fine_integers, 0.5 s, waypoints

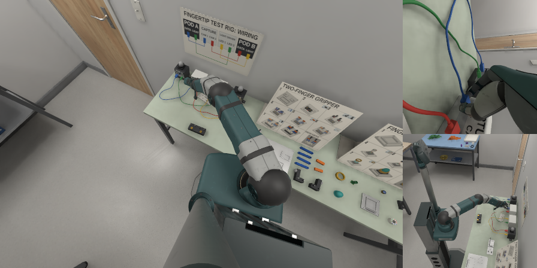R 688 451 41, 63 -15 -76, 20 98 -2, 4, tips 15 33 124, 16 61 125, 6 44 64. Base. Camera -6 189 894, 35 10 -93, 27 -96 0
68832,45069,4086,2385,24329,-1207,382,1483,3335,12367,1582,6058,12506,638,4376,6449,0,0,0

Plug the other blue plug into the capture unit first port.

69650,44730,4193,2358,24223,-1256,0,1970,6383,10982,2153,3037,11000,638,4476,6249,-14,0,12
